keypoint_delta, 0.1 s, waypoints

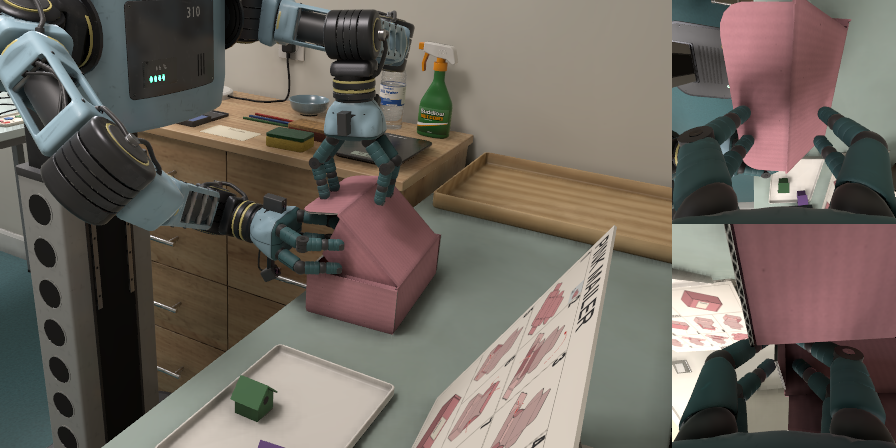R 27 410 876, 89 5 -45, 45 -8 89, 19, tips 18 -18 131, 19 17 131, -19 18 131, -19 -17 131. L 49 346 952, 9 100 -3, 92 -9 -39, 69, tips 18 43 131, 19 -43 131, -19 -43 131, -19 43 131. Base. Camera 1313, 2 39 92, 100 -5 0

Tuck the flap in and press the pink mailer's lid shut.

R500500501485503469516497529t500483500i500517500m500518499r500482500 L500500500504500499496501502t500501500i500500500m500500500r500500500 B500500500
